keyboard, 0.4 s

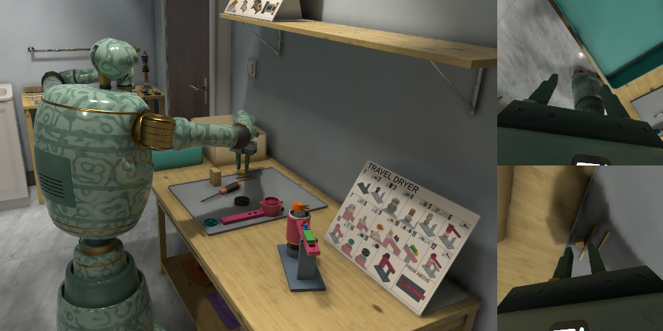R -2 746 1808, 0 100 0, 90 0 -44, 28. L -520 582 1927, 0 100 0, 92 0 -39, 80. Base. Camera 792, 1 38 93, 100 -3 0

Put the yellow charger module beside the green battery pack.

R> d2 f8 w2 q1
